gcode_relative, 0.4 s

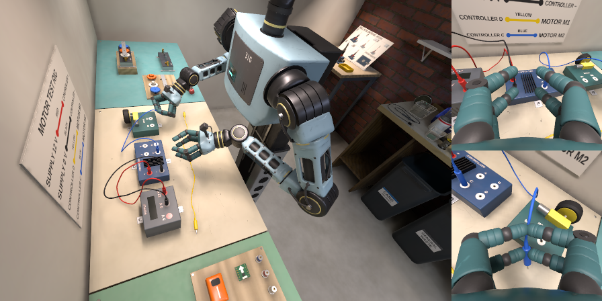R 353 -223 89, 72 33 -61, 56 -80 22, 0, tips 19 -5 109, 19 7 109, -19 9 106, -19 -9 107. L 317 43 155, 91 -26 -33, -24 -97 9, 25, tips 18 21 131, 19 -20 131, -19 -21 131, -19 21 131. Base. Camera 422 521 703, -36 -57 -74, -92 35 18

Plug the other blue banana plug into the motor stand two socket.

T1 G91 G1 X19.2 Y-12.2 Z19.4 A14.9 B-12.9 C-10.5 S0.0
T2 G91 G1 X-0.3 Y0.1 Z0.1 A0.0 B0.0 C0.0 S24.8
